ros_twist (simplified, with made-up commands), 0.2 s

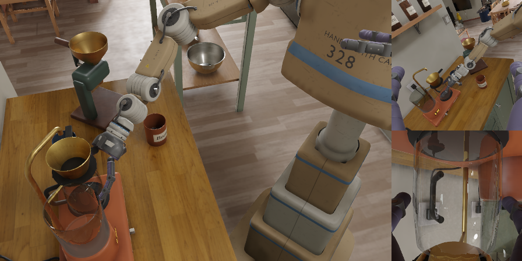R 610 -472 103, 89 4 -45, -4 100 1, 114, tips 0 -65 146, 0 65 147. L 279 -14 562, 8 -99 -15, -93 -2 -37, 126, tips 0 75 146, 0 -74 147. Camera 845 75 897, -53 -40 -75, -61 79 0

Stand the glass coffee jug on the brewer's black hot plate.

right_twist: {linear: {x: -0.128, y: -0.008, z: 0.042}, angular: {x: 0.00, y: 0.00, z: 0.00}}
right_gripper: {position: 0.113}
right_thumb: {thumb_x: 0.000, thumb_y: 0.000, thumb_z: 0.000}
right_index: {index_x: 0.000, index_y: 0.000, index_z: 0.000}
left_twist: {linear: {x: 0.000, y: 0.000, z: 0.000}, angular: {x: 0.00, y: 0.00, z: 0.00}}
left_gripper: {position: 0.126}
left_thumb: {thumb_x: 0.000, thumb_y: 0.000, thumb_z: 0.000}
left_index: {index_x: 0.000, index_y: 0.000, index_z: 0.000}
